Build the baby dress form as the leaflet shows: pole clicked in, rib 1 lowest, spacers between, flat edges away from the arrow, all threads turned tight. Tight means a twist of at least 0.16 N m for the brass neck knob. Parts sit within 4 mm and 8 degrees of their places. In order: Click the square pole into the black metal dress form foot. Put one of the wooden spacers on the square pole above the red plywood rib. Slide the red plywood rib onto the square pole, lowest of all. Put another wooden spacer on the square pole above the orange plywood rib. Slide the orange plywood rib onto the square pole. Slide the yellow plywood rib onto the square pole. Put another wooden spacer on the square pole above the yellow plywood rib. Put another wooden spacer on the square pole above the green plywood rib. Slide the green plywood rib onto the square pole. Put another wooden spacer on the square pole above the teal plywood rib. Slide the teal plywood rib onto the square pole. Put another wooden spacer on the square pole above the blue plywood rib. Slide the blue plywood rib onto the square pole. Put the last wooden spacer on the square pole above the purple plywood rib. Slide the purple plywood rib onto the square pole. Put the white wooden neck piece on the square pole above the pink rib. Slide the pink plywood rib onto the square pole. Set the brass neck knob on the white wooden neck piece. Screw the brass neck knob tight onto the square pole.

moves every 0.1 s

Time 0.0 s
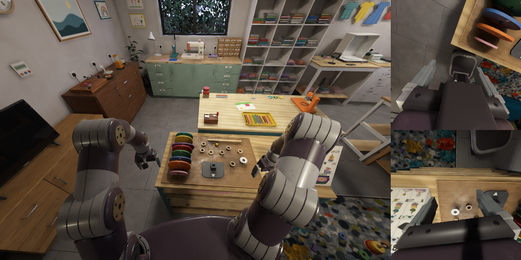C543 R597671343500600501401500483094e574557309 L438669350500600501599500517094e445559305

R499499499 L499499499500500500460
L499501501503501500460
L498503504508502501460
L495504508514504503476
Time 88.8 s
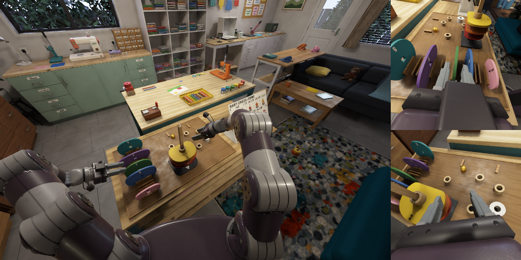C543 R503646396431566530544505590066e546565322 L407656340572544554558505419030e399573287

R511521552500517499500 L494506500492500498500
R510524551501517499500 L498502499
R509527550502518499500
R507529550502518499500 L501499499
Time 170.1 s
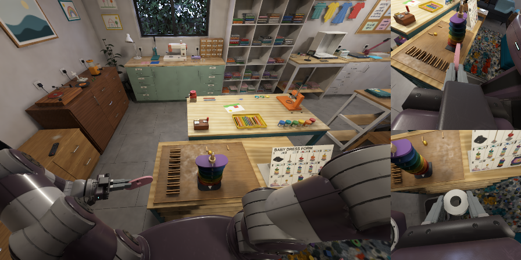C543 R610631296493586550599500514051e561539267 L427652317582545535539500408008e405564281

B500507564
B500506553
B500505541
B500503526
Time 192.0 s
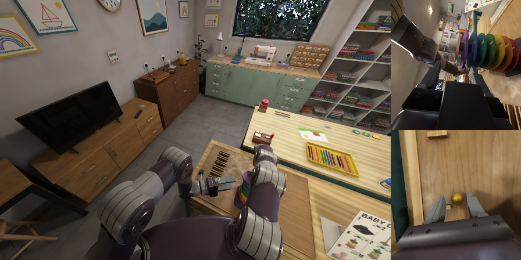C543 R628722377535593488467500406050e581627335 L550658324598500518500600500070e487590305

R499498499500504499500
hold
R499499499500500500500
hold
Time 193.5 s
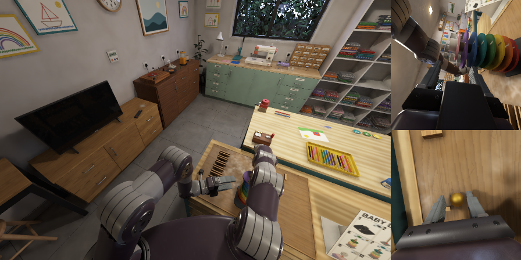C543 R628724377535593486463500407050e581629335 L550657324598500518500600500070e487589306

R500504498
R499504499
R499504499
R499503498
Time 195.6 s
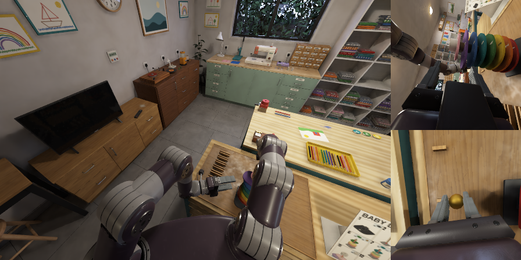C543 R623702374535593490469501405035e580605334 L550657324598500518500600500070e487589306

R476452484499494502500
R475452483497495502500
R475453482497495501500
R475453482497495501500
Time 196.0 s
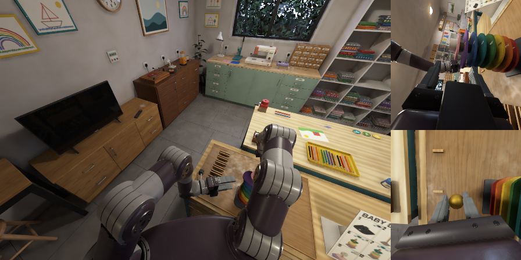C543 R615685368534593490476499403035e574583328 L550657324598500518500600500070e487589306

R475453481497495500500
R474453481497495500500
R473454480498494500500
R473455478499494500500
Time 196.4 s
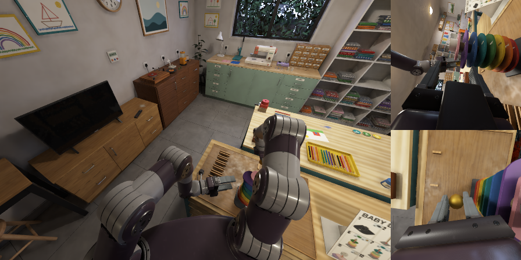C543 R603664359536593492485497401035e566565318 L550657324598500518500600500070e488589306

R474458477500494500500
R473460475501494500500
R472461473501493500500
R471463469501493500500
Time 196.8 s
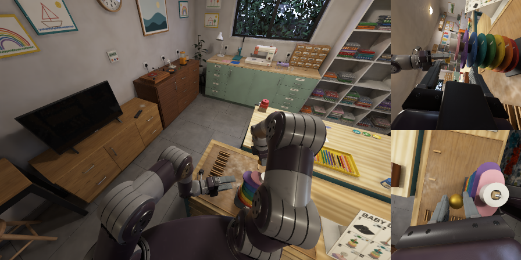C543 R592648349537593497495499400035e557551302 L550657324598500518500600500070e488589306

R472467466500494500500e481473456
R472471462500494500500
R473475459500493500500
R477482463500494500500
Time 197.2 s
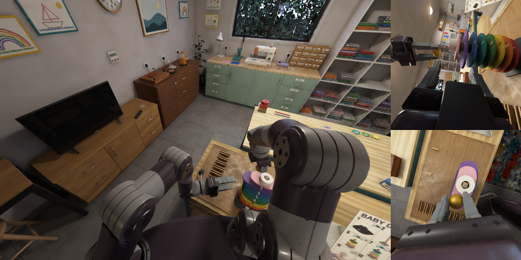C543 R582639333538592503505501400035e550543281 L550658324598500518500600500070e488590306

R483488470499496500500
R489493481
hold
hold
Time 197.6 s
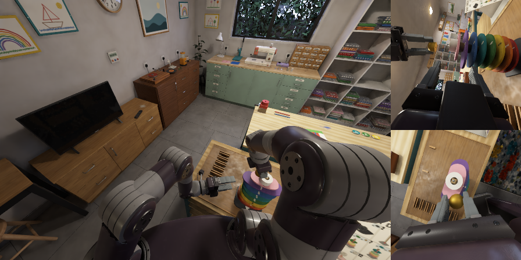C543 R579636327538592503507500400035e548540272 L550658324598500518500600500070e488590307

hold
hold
hold
hold
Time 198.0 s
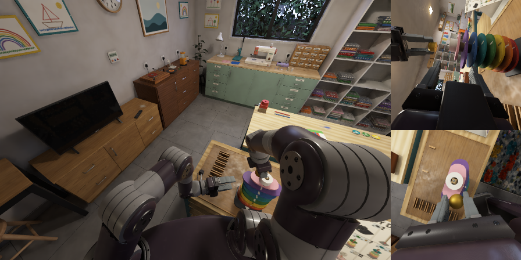C543 R579636327538593502507500400035e548540272 L550658324598500518500600500070e488590306

hold
R504500499
R511502500e503497507
R519504501
R524505501500499500500
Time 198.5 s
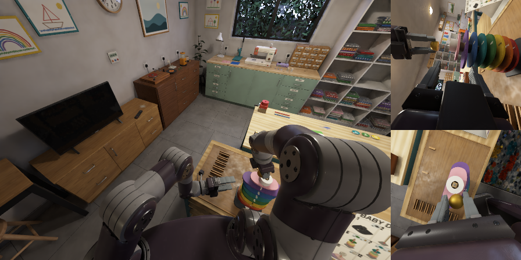C543 R583639327537593502507500400035e549540275 L550659324598500518500600500070e488591307

R524507501
R520507500
R512506499
R504504499
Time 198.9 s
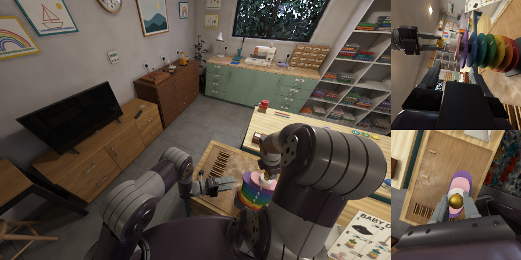C543 R592642328537593502508499400035e551541279 L550659324598500518500600500070e488591306

R500501499
R499500499501500500500
R499499499
hold
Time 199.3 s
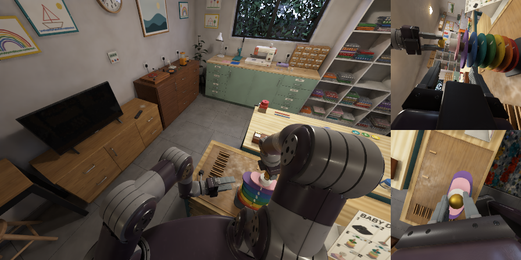C543 R592643328537593503508500400035e552541280 L550659324598500518500600500070e488591307

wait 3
R499499499
R499500499
R499501499
R499502499e503499505
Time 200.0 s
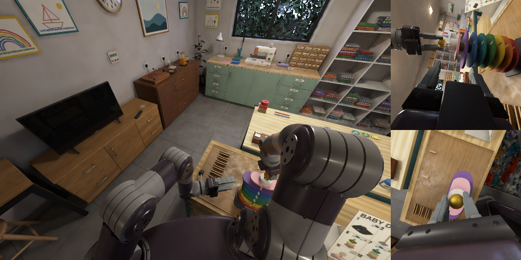C543 R592643328537593503508500400035e552542280 L550659324598500518500600500070e488591307

R499503499
R499504499
R499504499
R499504499
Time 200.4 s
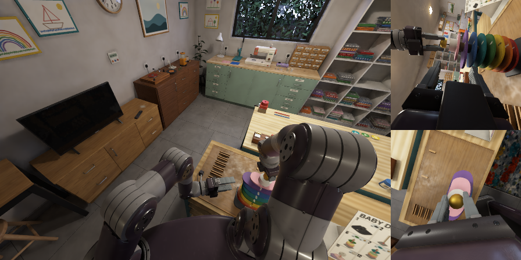C543 R592646328537593503508500400035e553542282 L550660324598500518500600500070e488592307

R498504499
R498504499
R499504499
R499498499
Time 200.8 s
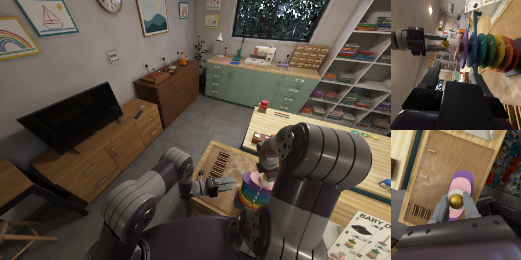C543 R592648328538593503508500400035e553543283 L550660324598500518500600500070e488592307

R498497499
hold
hold
hold
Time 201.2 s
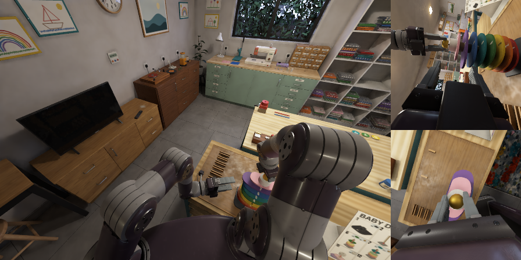C543 R592648328537593503508500400035e553543283 L550660324598500518500600500070e488592307

hold
R499499499500500500515
hold
hold
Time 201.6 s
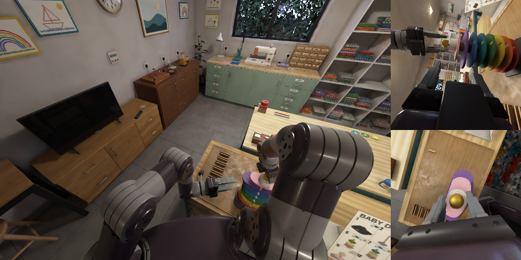C543 R592648328538593503508500400050e553543283 L550660324598500518500600500070e488592307

hold
R499500499500500501500
R498500499499500504500
R497500499499500507500
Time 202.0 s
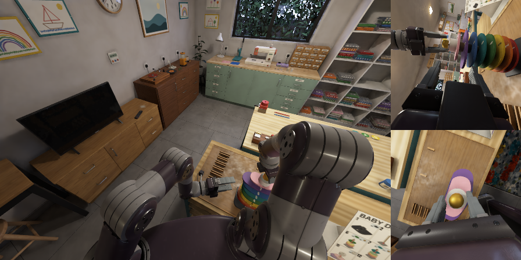C543 R592648328534594502508499400050e553543284 L550660324598500518500600500070e488592307

R497501499499500512500
R497502499499500516500
R497503499499500518500
R497502499500500517500
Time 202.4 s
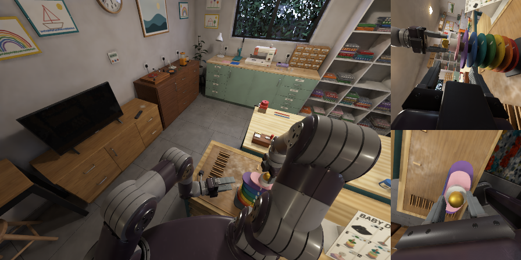C543 R591649328512599500508499400050e558542287 L550660324598500518500600500070e488592307

R496501499500500514500
R497500500500497510500
R497500499499483506500
R498499499500467502500
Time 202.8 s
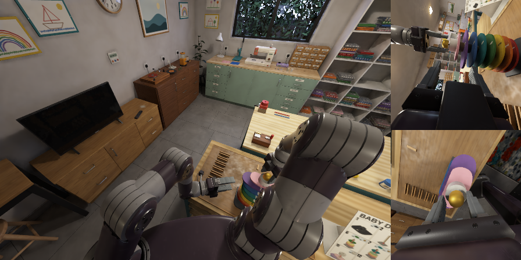C543 R590650328500600500517500402050e562543289 L550660324598500518500600500070e488592307

R499499499500458500500e502498501
R499499499501459500500
R499499499500474500500
R499499498500490500500
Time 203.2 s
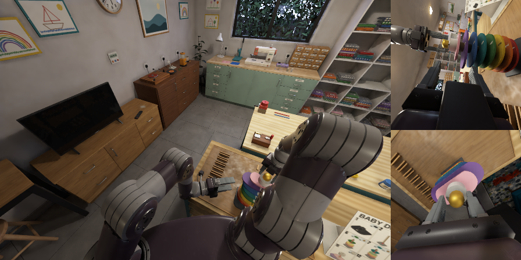C543 R590650328500600499565500424050e562543289 L550661324598500518500600500070e488593307

hold
hold
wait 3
R500499499
R500499499500500500460
